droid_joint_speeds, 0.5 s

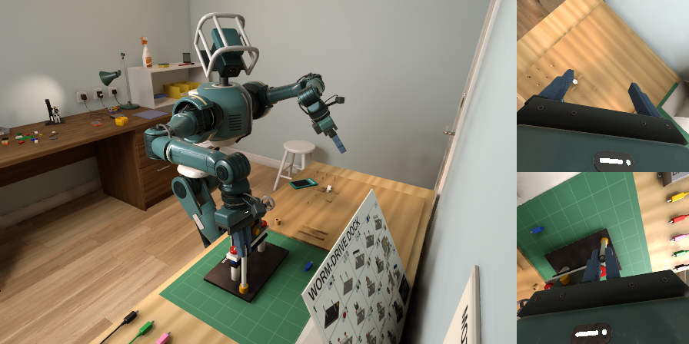R joints 100 67 -97 59 -88 84 0, 518 -573 145, 17 -3 -99, -15 -99 0, 10. L joints 110 0 -95 74 -105 100 101, 549 -9 255, 50 31 -81, 52 -85 0, 100. Torso joints 333. Base. Camera 854 -1078 637, -46 78 -42, 85 52 3

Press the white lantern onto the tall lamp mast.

[0.02, 0.00, 0.01, 0.01, -0.01, 0.03, 0.01, 0.74, 0.00, 0.00, 0.00, 0.00, 0.00, 0.00, 0.00, 0.10, 0.000, 0.000, 0.000, 0.000]
